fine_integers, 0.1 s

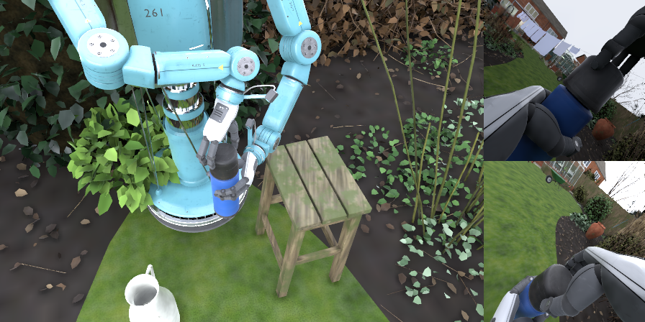R 433 45 838, 0 1 -100, 61 -79 -1, 64, tips 24 7 124, 19 87 125, 2 83 125. L 435 22 730, 10 -99 -5, -100 -10 0, 50, tips 16 -13 123, 21 -82 124, 4 -75 124. Camera 1009 -63 1491, -63 17 -76, 27 96 0
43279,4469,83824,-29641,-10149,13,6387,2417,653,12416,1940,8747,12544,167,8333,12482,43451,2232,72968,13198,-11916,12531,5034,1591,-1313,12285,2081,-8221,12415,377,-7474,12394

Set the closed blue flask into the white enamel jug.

43410,4424,83944,-29765,-10165,-30,4903,2387,2902,12269,1831,7362,12451,288,8127,12495,43355,2464,72868,13356,-11862,12691,5324,1591,-1064,12285,2086,-8367,12419,377,-7887,12395
